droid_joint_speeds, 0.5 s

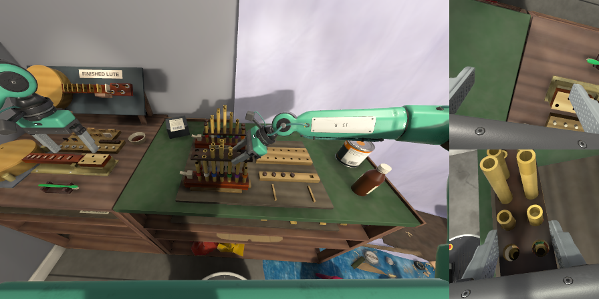R joints 103 43 -111 113 -61 35 -35, 537 -43 1108, 4 70 -71, 100 -5 0, 56. L joints 102 79 -85 110 98 -105 32, 481 467 1200, 0 0 -100, 0 100 0, 110. Torso joints 733. Base. Camera 137 1 1527, 72 0 -70, -1 -100 0

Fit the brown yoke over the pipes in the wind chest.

[0.00, -0.02, -0.06, 0.00, 0.01, -0.05, -0.03, 0.58, 0.00, 0.00, 0.00, 0.00, 0.00, -0.01, 0.00, 0.00, -0.003, 0.000, 0.000, 0.000]
